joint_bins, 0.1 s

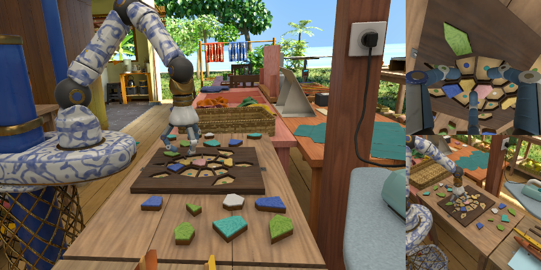R joints -41 35 -61 121 42 48 -47, 436 -63 47, 0 -1 -100, 100 1 0, 52, tips 0 -34 135, 30 18 135, -30 17 135. Torso joints 506. Base. Camera 579 -893 348, -10 95 -28, 99 9 -4

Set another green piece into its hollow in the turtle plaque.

109 127 126 131 129 128 142 94 128 128 128 128 128 128 128 128 128 129 128 128 128
